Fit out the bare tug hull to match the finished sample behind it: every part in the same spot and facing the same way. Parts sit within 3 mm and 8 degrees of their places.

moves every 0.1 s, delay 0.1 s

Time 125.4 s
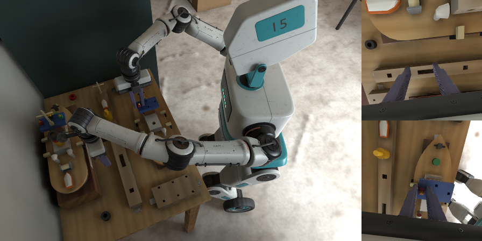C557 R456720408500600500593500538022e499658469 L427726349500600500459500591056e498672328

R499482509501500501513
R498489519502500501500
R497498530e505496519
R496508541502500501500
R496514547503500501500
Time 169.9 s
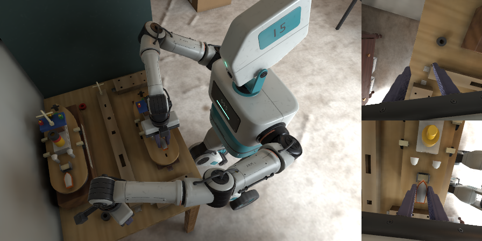C557 R483732365500600500593500538027e474656440 L451726296500600500428500569056e525671301

R505517487
R502514494
R501509498
R500506500
R500505500
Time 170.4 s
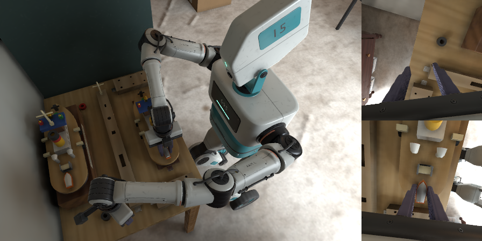C557 R485739360500600500593500538027e474658433 L451726295500600500428500569056e525671301

R500505500
R500505500
R500503500
hold
hold
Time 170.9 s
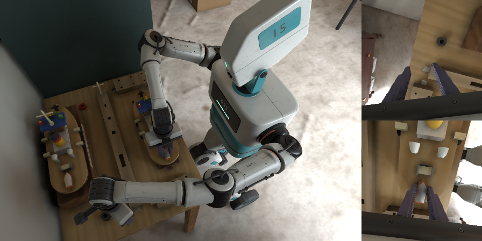C557 R485741360500600500593500538027e474659433 L451726295500600500428500569056e525671301

R500502500
R500505500500500500510
hold
hold
hold
R500499500
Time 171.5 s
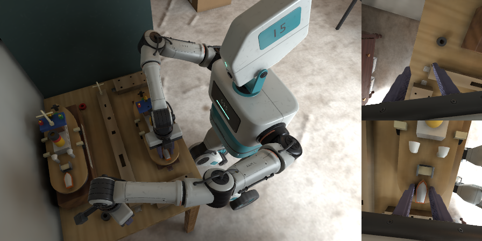C557 R485742360500600500593500538037e474660433 L451726295500600500428500569056e525671301

R500493500
R500484501
R498474502500504500500
R496468504500508500500
R490467510500512500500
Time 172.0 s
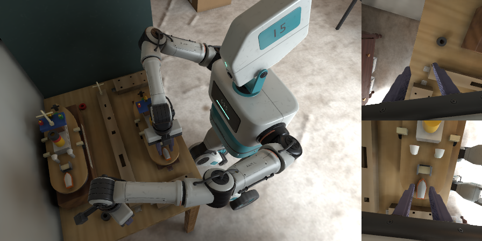C557 R485734360500600500594500534037e475657434 L451726295500600500428500569056e525671301

R483470518500514500497
R475475526500515500500
R470480532500516500500e501493532
R466486536501517500500e501496533
R464491538501518500500e501499533
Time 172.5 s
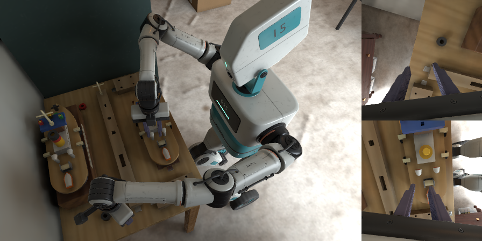C557 R473720373500600499600500507034e476652447 L451726295500600500428500569056e525671301

R463495538500518500500
R463497539501518500500
R463499539501518500500
R463499539501518500500
R463499539501518500500
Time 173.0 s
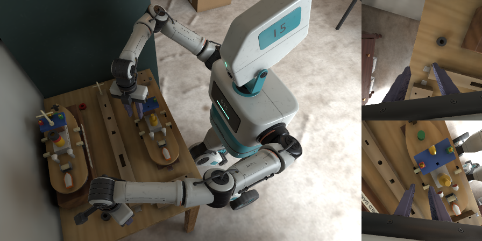C557 R452718394500600499596499473034e476654464 L451726295500600500428500569056e525671301

R463499539501518501500e503504520
R463500539500517501500e503504517
R463499539500517501500e502505514
R463499539501518500500e501506510
R464499538501518500500e499505506
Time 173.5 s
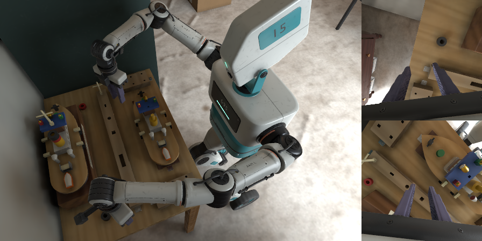C557 R432717415500600499582499442034e477658475 L451726295500600500428500569056e525671301

R464499538501518501500
R463500539501518501500
R463501539500518500500
R463503538500517500500
R467509534501516501500
